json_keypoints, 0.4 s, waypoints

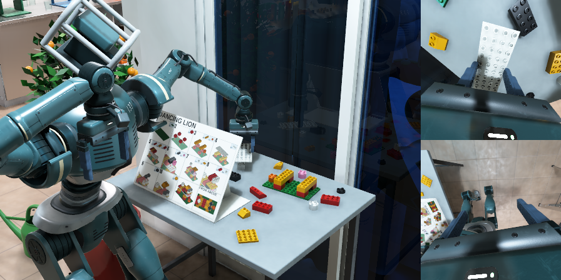R 279 -198 436, 0 0 -100, 1 -100 0, 110. L 118 700 75, 0 0 -100, -87 -49 0, 56. Base. Camera 1107 -982 988, -52 75 -41, 83 55 -3
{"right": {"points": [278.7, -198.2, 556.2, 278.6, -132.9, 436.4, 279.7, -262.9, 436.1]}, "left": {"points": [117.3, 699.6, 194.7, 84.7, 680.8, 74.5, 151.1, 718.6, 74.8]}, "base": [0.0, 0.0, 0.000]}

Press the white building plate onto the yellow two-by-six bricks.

{"right": {"points": [278.8, -198.3, 556.2, 278.6, -132.9, 436.4, 279.8, -262.9, 436.0]}, "left": {"points": [235.4, 667.3, 209.5, 216.6, 640.2, 89.4, 254.5, 694.9, 89.6]}, "base": [0.1, -0.1, 0.000]}
